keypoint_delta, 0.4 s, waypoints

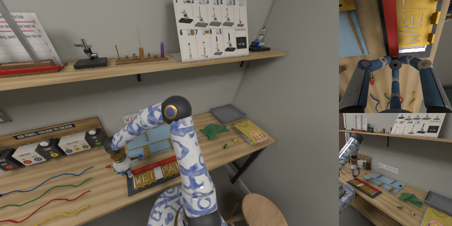R -237 668 303, 1 100 0, -24 0 -97, 24, tips 0 -20 146, 17 10 146, -18 10 146. Base. Camera 1577, 0 62 78, 100 0 0

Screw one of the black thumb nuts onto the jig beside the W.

R501501504498500486505500514t500509496i491494495m510494495 B500500500
